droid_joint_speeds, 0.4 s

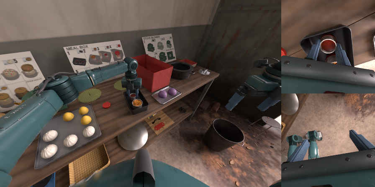R joints -7 112 14 115 113 -87 29, 356 -385 175, 0 0 -100, 0 -100 0, 110. L joints 83 12 -84 61 82 -91 42, 569 61 37, 0 -1 -100, -11 -99 1, 41. Torso joints 280. Base. Head 1 40. Camera 114 2 437, 76 2 -65, 2 -100 0

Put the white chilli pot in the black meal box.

[-0.01, 0.00, 0.00, 0.00, 0.00, 0.00, 0.00, 0.00, -0.02, 0.00, 0.00, -0.01, -0.01, 0.02, -0.01, 0.67, 0.000, 0.000, 0.000, 0.000, 0.00, 0.00]
